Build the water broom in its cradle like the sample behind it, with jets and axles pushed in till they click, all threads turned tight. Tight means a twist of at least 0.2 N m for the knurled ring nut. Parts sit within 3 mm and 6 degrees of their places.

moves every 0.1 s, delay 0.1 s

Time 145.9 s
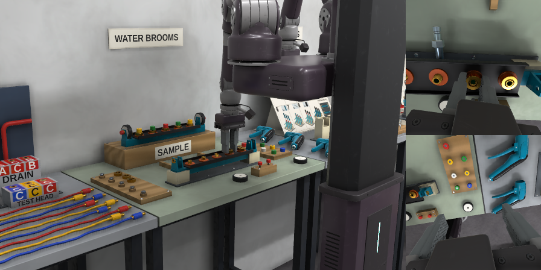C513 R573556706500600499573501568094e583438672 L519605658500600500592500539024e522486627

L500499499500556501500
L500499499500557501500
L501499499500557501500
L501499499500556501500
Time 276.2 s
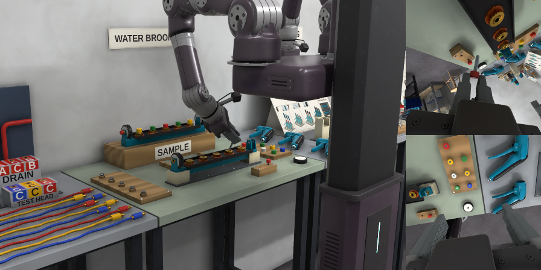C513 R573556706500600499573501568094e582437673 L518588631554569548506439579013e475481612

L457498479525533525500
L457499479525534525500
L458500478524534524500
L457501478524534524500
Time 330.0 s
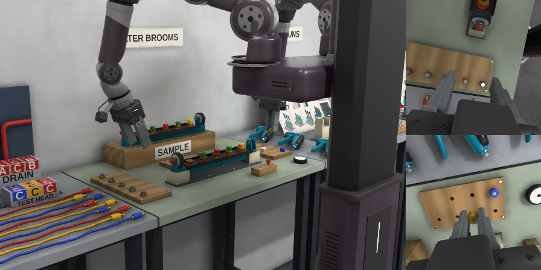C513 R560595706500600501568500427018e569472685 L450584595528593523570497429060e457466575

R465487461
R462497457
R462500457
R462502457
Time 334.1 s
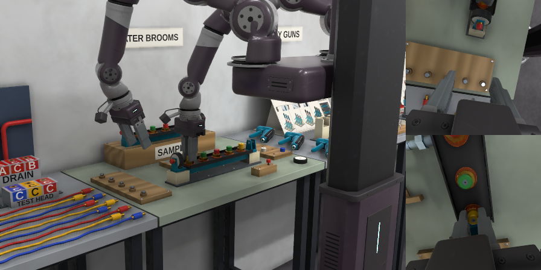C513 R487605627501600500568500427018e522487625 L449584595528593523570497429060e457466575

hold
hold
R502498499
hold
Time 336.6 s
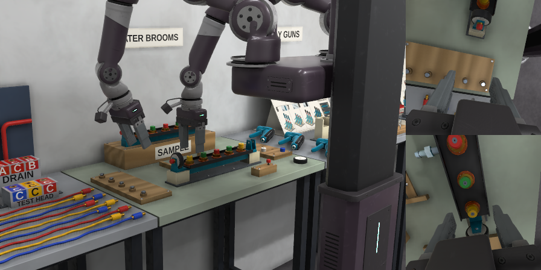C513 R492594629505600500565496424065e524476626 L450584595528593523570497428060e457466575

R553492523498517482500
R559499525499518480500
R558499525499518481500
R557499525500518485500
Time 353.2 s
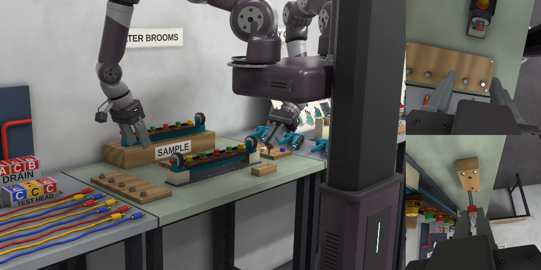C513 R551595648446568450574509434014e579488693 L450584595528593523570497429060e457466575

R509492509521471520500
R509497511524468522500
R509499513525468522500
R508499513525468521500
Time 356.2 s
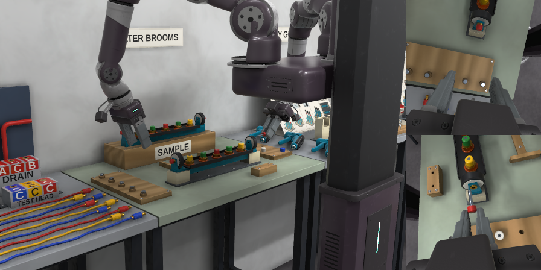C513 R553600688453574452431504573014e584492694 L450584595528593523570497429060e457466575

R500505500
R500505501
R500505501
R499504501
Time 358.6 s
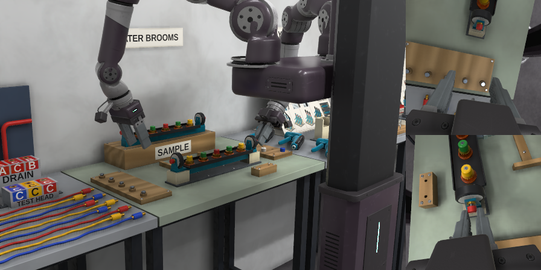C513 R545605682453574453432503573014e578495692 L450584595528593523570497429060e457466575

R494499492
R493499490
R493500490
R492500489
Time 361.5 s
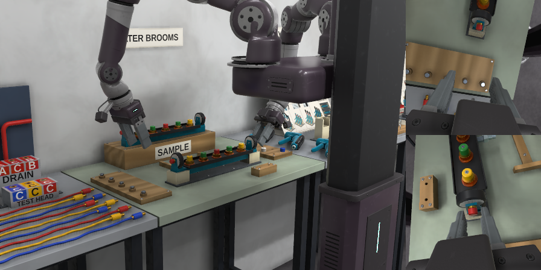C513 R544605681452574452432503573027e577495692 L450584595528593523570497429060e457466575

R517498515501499499534
R525493523502499497500
R529486527505500495500
R528475525509500491500
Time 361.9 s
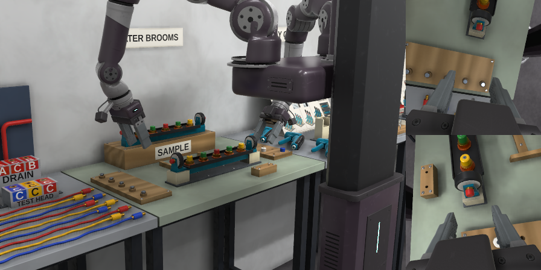C513 R553602690455577454432503573061e584492694 L450584595528593523570497429060e457466575

R523466522512500487500
R520462519513500486500
R518465516512500487500
R514473512508500490500
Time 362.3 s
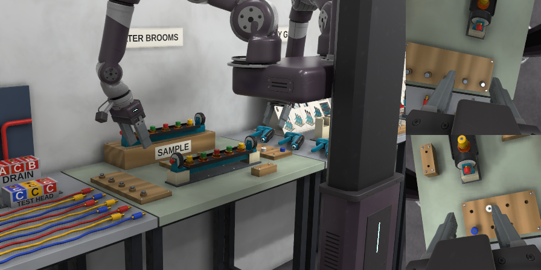C513 R562588698470590469433503574061e585472690 L450584595528593523570497429060e457466575

R509482508505500494500
R505491504503500497500
hold
hold
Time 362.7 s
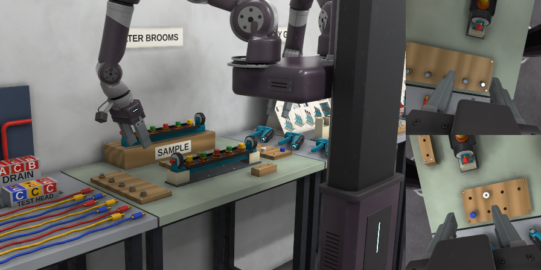C513 R565584700475593474433503574061e585466688 L450584595528593523570497429060e457466575

hold
hold
hold
hold
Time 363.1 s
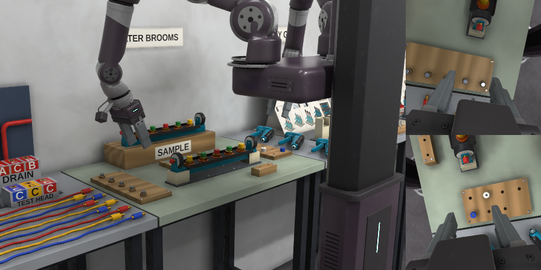C513 R565584700475593474433503574061e585466688 L450584595528593523570497429060e457466575

hold
hold
hold
hold
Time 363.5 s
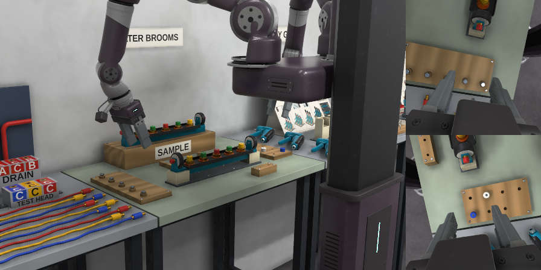C513 R565584700475593474433503574061e585466688 L450584595528593523570497429060e457466575

done
